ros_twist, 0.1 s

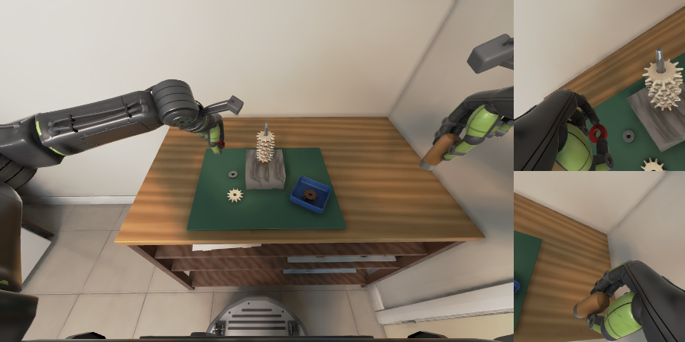R 370 -360 1110, 0 1 -100, 91 -41 0, 19, tips 14 28 124, 24 65 126, 5 60 124, -10 43 56, -22 42 51. L 518 101 981, 0 -13 -99, -100 0 0, 12, tips 18 -28 106, 17 -66 108, 6 -44 66, -10 -41 59, -21 -41 53. Base. Head 0 49. Camera 100 -1 1349, 66 0 -75, 0 -100 0

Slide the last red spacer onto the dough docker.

right_twist: {linear: {x: 0.000, y: 0.000, z: 0.000}, angular: {x: 0.00, y: 0.00, z: 0.00}}
right_gripper: {position: 0.004}
right_thumb: {thumb_x: 0.000, thumb_y: 0.000, thumb_z: 0.000}
right_index: {index_x: 0.000, index_y: 0.000, index_z: 0.000}
right_middle: {middle_x: 0.000, middle_y: 0.000, middle_z: 0.000}
right_ring: {ring_x: 0.000, ring_y: 0.000, ring_z: 0.000}
right_little: {little_x: 0.000, little_y: 0.000, little_z: 0.000}
left_twist: {linear: {x: 0.037, y: -0.118, z: 0.204}, angular: {x: 0.00, y: 0.00, z: 0.00}}
left_gripper: {position: 0.008}
left_thumb: {thumb_x: 0.000, thumb_y: 0.000, thumb_z: 0.000}
left_index: {index_x: 0.000, index_y: 0.000, index_z: 0.000}
left_middle: {middle_x: 0.000, middle_y: 0.000, middle_z: 0.000}
left_ring: {ring_x: 0.000, ring_y: 0.000, ring_z: 0.000}
left_little: {little_x: 0.000, little_y: 0.000, little_z: 0.000}
cmd_vel: {linear: {x: 0.000, y: 0.000}, angular: {z: 0.00}}
head: {pan: 0.00, tilt: 0.00}
